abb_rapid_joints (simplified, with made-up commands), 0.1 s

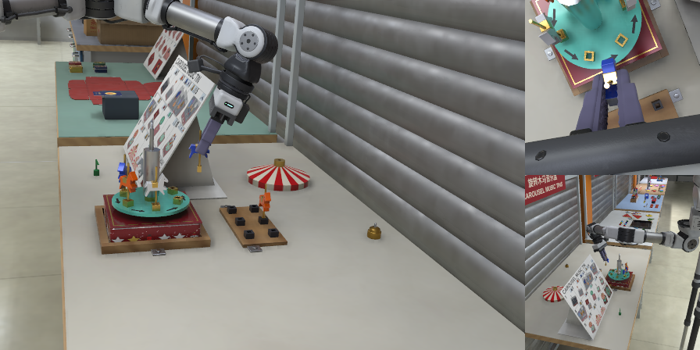R joints -32 101 104 80 63 99 -34, 742 -54 169, -41 8 -91, 19 98 0, 11. Torso joints 678. Base. Camera 496 -1214 509, 29 90 -31, 96 -28 7
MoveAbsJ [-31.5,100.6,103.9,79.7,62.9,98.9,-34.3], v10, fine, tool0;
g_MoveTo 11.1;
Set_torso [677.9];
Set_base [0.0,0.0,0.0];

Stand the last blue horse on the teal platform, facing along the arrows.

MoveAbsJ [-35.6,101.0,103.1,84.5,58.1,94.4,-50.2], v200, fine, tool0;
g_MoveTo 0.1;
Set_base [-0.1,0.0,0.0];
